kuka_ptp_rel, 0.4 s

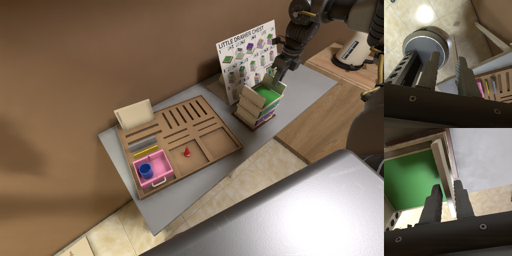R joints 114 58 -131 67 -75 20 85, 513 -613 181, 0 0 -100, 21 -98 0, 19. L joints 151 52 -134 125 -77 32 -147, 399 384 347, 0 0 -100, 87 -50 0, 26. Torso joints 823. Base. Camera 118 -32 641, 55 -26 -79, -42 -91 0

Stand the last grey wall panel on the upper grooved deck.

R: PTP_REL {A1 4.37, A2 -0.64, A3 0.71, A4 1.07, A5 -4.89, A6 0.36, A7 -1.39}
R: GRIP(23.8)
L: PTP_REL {A1 -0.03, A2 -0.02, A3 -0.01, A4 -0.07, A5 0.00, A6 0.00, A7 -0.05}
